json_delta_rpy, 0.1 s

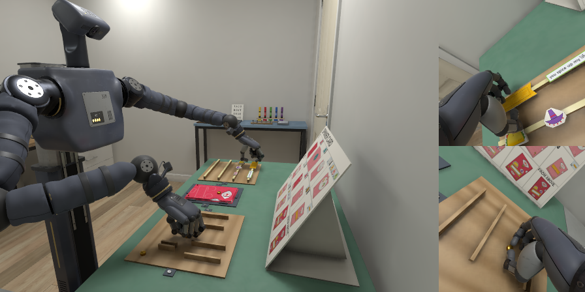R 518 -172 1, 0 0 -100, 100 7 0, 2, tips 18 34 106, 18 58 108, 7 43 68, -10 41 61, -22 40 55. L 572 444 28, 2 0 -100, -100 -7 -2, 19, tips 17 -24 106, 17 -71 107, 6 -43 74, -10 -41 66, -22 -39 60. Camera 798 -727 412, -31 92 -24, 95 31 -2

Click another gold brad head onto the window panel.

{"right": {"position": {"x": -0.9, "y": 3.5, "z": 9.8}, "grip": 0.00}}
